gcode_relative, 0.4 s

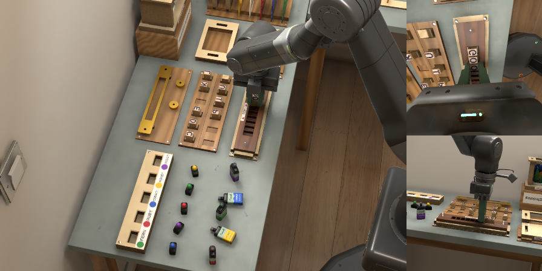R 539 -211 40, 0 0 -100, -99 -15 0, 17. Camera 250 849 1432, 22 -53 -82, -93 -36 -2

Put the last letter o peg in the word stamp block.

G91 G1 X0.1 Y0.1 Z-4.4 A0.0 B0.0 C0.0 S0.0
